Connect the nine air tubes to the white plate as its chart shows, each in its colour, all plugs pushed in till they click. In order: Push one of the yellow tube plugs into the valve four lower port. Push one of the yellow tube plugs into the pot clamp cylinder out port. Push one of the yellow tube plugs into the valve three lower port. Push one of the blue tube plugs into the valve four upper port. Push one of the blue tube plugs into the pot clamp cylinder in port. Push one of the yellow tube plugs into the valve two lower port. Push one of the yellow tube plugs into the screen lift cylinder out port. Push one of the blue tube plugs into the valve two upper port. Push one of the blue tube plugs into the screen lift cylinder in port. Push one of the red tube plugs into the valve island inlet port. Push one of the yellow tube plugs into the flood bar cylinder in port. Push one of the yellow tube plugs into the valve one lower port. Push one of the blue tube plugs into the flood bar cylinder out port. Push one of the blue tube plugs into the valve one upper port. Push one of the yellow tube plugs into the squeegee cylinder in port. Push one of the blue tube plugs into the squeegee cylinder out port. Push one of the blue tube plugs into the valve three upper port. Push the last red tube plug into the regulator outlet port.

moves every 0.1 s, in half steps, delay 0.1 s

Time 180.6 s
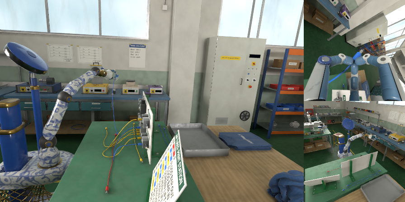C514 R415552684552526581580452464006t500489632i509506631m491505632e343580577

R498474484505504495500
R496446468511510491500
R497422454515514486500
R498410448516516482500
R496406444520516482500
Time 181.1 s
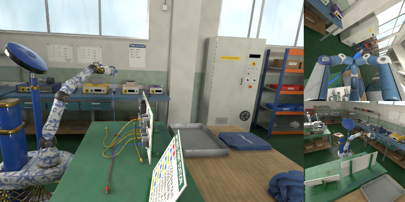C514 R415539676560515579573449454006t500489632i509506631m491505632e340578574

R495402442522516481500
R495406438520516484500
R494412434518516484500
R489418425516518486500
R486428417513522488500
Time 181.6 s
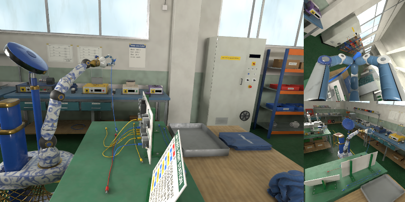C514 R414514659571492570557449436006t500489632i509506631m491505632e334575570

R481440408511524491500
R480454400509526493500t500502499i499499500
R478470394505528495500m503498498
R476484396502530498500
R474496398500530500500i498499499
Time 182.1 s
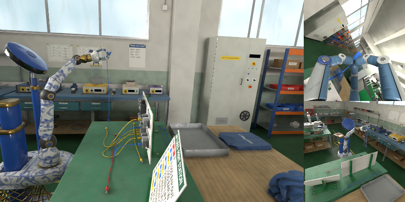C514 R409501633584482551537451421006t500489632i509505631m491505632e322573560

R475504402500530500500
R475506402502530498500e428506470
R475506404502530496500e427510478
R476506418501526494500e440512483
R482506436501520494500
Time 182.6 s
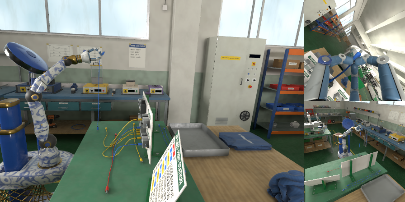C514 R403502606594478527513451414005t500489632i509505631m491505632e304574551

R492504465
hold
R502500500500502502500i500500501
Rm502498498
hold
